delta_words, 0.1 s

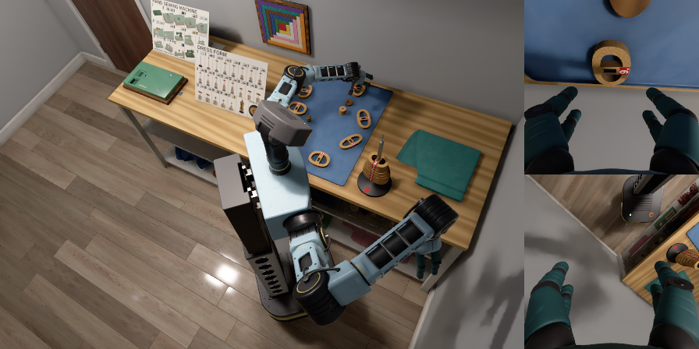R 245 1014 338, 0 100 0, -22 0 98, 112, tips 19 -66 131, 19 66 131, -19 66 131, -19 -66 131. L 249 1425 1343, 26 81 53, -90 0 44, 91, tips 18 54 131, 19 -53 131, -19 -53 132, -19 54 131. Base. Camera 1504, -14 85 51, 99 16 0

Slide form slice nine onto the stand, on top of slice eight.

R right 2 away 1 tipaway 0i500500500m500500500 L right 1 down 2 away 1 tipaway 0 open 1t500500500i500500500m500500500r500500500 B501499500
